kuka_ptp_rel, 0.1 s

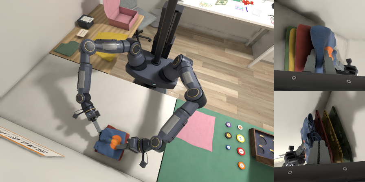R joints 29 59 30 73 49 34 -28, 699 -134 79, 56 77 -31, -18 -25 -95, 2. L joints 11 68 31 49 12 44 -3, 735 24 95, 37 -79 -49, 2 -52 85, 14. Torso joints 418. Base. Camera 769 96 864, -47 -14 -87, -39 92 6

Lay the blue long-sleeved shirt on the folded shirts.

R: PTP_REL {A1 1.18, A2 -0.56, A3 1.67, A4 2.45, A5 1.49, A6 -2.71, A7 -1.78}
R: GRIP(0.0)
L: GRIP(8.6)
